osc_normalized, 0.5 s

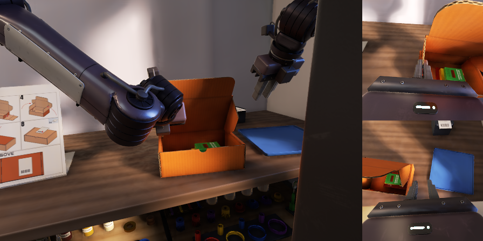R 420 -180 210, 60 6 -80, 20 -98 9, 25. L 424 111 141, 88 2 -48, 3 -100 2, 2. Base. Camera -116 105 293, 96 -9 -26, -11 -99 -5

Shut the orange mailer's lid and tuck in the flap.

[0.165, 0.081, 0.342, -0.245, 0.136, 0.490, -0.57, 0.000, 0.000, 0.000, 0.000, 0.000, 0.000, 1.00, 0.000, 0.000, 0.000]
